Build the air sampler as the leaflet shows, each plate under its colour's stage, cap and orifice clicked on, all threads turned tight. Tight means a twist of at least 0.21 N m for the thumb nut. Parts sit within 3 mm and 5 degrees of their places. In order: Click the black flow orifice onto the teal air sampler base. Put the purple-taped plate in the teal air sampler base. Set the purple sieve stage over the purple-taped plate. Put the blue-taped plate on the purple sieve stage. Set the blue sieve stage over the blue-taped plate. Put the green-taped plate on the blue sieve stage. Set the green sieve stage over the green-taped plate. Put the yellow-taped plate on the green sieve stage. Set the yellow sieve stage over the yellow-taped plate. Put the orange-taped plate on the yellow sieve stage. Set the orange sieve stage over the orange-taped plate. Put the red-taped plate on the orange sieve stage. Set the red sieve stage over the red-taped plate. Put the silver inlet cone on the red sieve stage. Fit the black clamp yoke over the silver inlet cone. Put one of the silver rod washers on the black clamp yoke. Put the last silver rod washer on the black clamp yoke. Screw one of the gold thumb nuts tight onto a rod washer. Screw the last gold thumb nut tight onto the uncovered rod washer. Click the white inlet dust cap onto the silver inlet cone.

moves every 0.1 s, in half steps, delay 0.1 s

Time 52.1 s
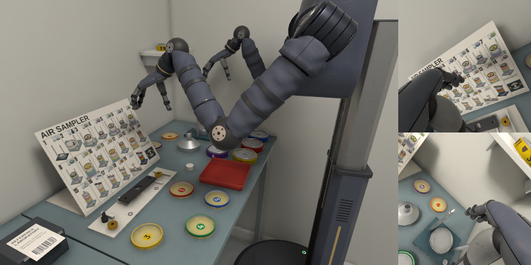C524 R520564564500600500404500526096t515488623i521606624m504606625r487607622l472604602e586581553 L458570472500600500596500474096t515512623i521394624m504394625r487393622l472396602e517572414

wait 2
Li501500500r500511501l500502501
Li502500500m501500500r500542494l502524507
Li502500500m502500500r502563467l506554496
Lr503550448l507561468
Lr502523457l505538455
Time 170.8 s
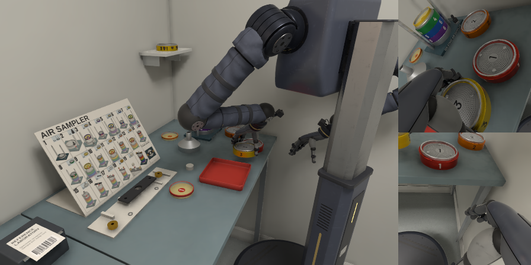C524 R618647519475593472441508580096t515488623i521606624m504606625r487607622l472604602e699553480 L550626510503600497550496413096t516505624i522392622m503389622r487391621l472396602e491569449

L457428571500494500500e481470543
L455428572500494500500e481468543
L457428571500494500500e482466545
L457428571500494500500t500470501m501508502r501506502e484466547
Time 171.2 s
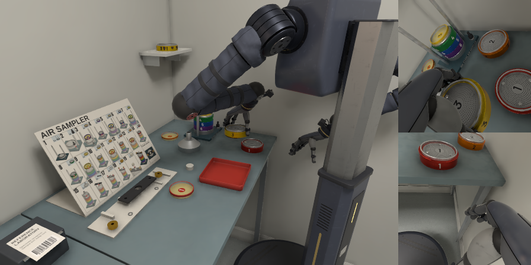C524 R618647519475593472441508580096t515488623i521606624m504606625r487607622l472604602e699553480 L541610525503600496554495416096t516504624i522391622m503389622r487390621l472396602e487562459

L457428571501496502500e485464545
L455430572501496502500e488462546
L455430572500496500500e489460544
L457428571500494500500t499469500i498516504m501508501r501507502e492460545
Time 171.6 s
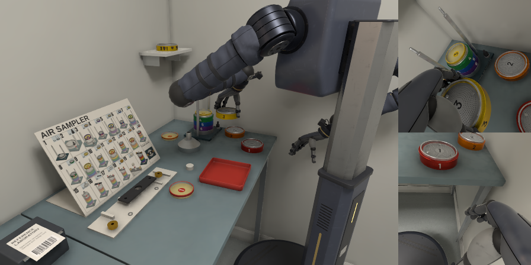C524 R618647519475593472441508580096t515488623i521606624m504606625r487607622l472604602e699553480 L531595541503600496557495418096t516505624i522391622m504388622r487390621l472396602e484554469

L457428571501494502500e495458545
L457430571501496502500
L455432572500496500500i498517504r502508502
L453436576500494500500
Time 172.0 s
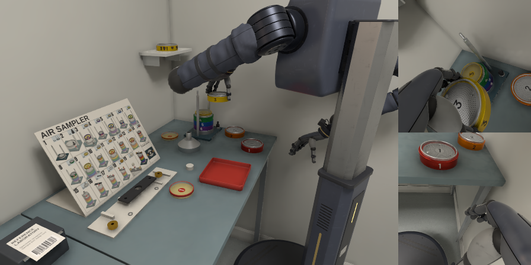C524 R618647519475593472441508580096t515488623i521606624m504606625r487607622l472604602e699553480 L522580556503600496559495420096t516504624i521390622m504388622r487390621l472396602e484545478

L450452581501494502500
L446472587501494502500e514466543
L450510578e518480535
L459550564503496500500e522504524
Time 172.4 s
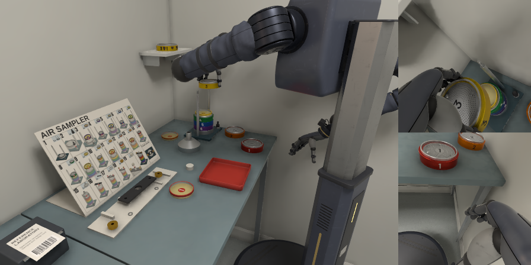C524 R618647519475593472441508580096t515488623i521606624m504606625r487607622l472604602e699553480 L511571574503600496563495422096t516504624i521390622m504388622r487390621l472396602e487538488

L474584538503496500500t498470500m502508501r502510503e523528510
L488602514e520542497
L498608501e518544491
L502606496
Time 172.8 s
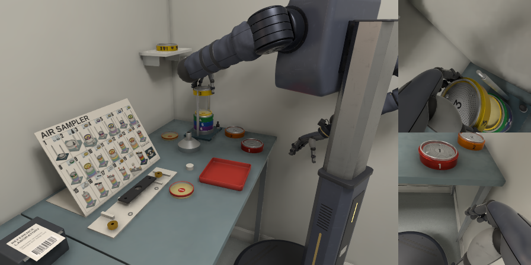C524 R618647519475593472441508580096t515488623i521606624m504606625r487607622l472604602e699553480 L507589582504600496564495423096t516504624i521390622m504388622r487390621l472396602e492545488

L503588497
L502566499
L500538500
L500516497
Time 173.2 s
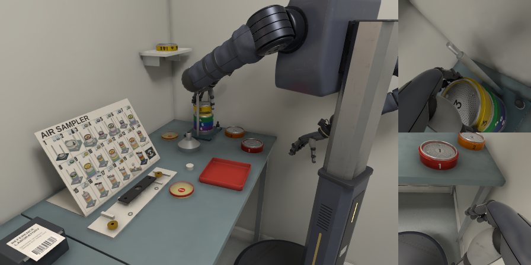C524 R618647519475593472441508580096t515488623i521606624m504606625r487607622l472604602e699553480 L507607582504600497564495423096t516504624i521390622m504388622r487390621l472396602e495551487

hold
Lt497469500i498516504m501507501r502511503
hold
hold
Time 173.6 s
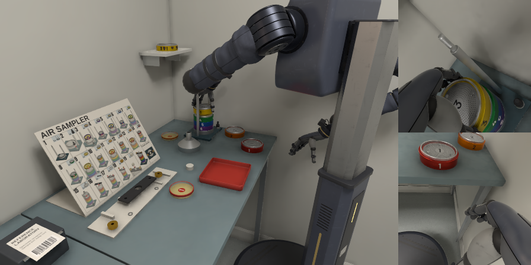C524 R618647519475593472441508580096t515488623i521606624m504606625r487607622l472604602e699553480 L507608581503600497564495423096t515504624i521390622m504388622r487390621l472396602e495551487

L501508502501500504500
L501516502503500507500
L503518500505500506500
L501514502
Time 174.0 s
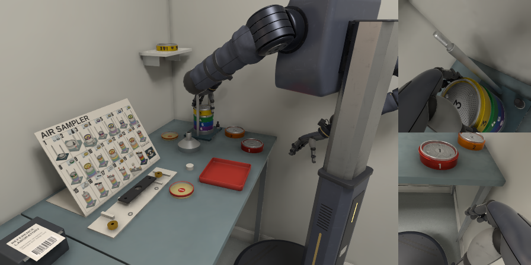C524 R618647519475593472441508580096t515488623i521606624m504606625r487607622l472604602e699553480 L507610582500600498564499423096t515504624i521390622m504387622r487390621l472396602e496553487

L500514500501500502500
L500514500t499476501i498512503m501505500r502509502
L500508500t500492501i499504501m500502500r501503501
Lt500501500i500499500m500499500r500499500l500499499
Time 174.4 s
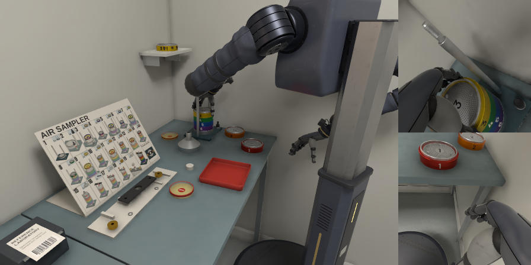C524 R618647519475593472441508580096t515488623i521606624m504606625r487607622l472604602e699553480 L507613582499600500564500423096t515504624i521390621m504387621r487390621l472396602e497554487

L498502501t500502500i500498499m500498499r500498499l500498498
Lt500503500i500497498m500497498r500497498l500496497
Lt500503500i500497497m500496497r500496497l500495497
L500500500t500513495i500488491m500489491r500491493l500490492
